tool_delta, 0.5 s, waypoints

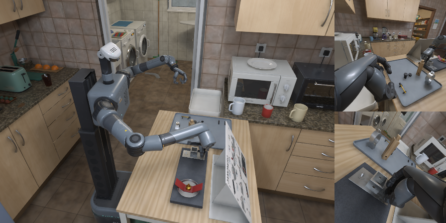R 200 949 956, -1 100 -1, 19 1 98, 21, tips 16 28 123, 25 65 124, 6 66 124, -13 40 66. L 93 784 1502, -9 75 -65, -95 13 28, 12, tips 17 -26 108, 26 -66 109, 6 -44 74, -13 -40 66. Base. Camera 1005, 0 56 83, 100 0 0

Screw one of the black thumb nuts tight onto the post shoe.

R500501500499500563505t501496500i500502501m500502500r500500500 L500500500500500500499t500500500i500500500m500500500r500500499 B500500500
